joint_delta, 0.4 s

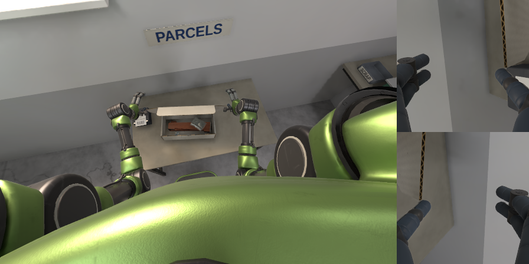R joints 17 -8 106 8 -77 -23, 562 -302 1047, 89 8 -46, 46 5 89, 88, tips 0 -53 146, 12 51 147, -12 52 146. L joints 10 5 92 12 -78 -33, 643 224 1045, 82 -35 -46, -42 17 -89, 88, tips 0 53 145, 12 -52 147, -12 -52 147. Torso joints 834. Base. Head -12 69. Camera 87 -11 1814, 35 -7 -93, -20 -98 0

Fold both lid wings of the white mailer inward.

R475493508501500496500t500500500i500500500m500500500 L481489515503496492501t500500500i500500500m500500500 B500500500
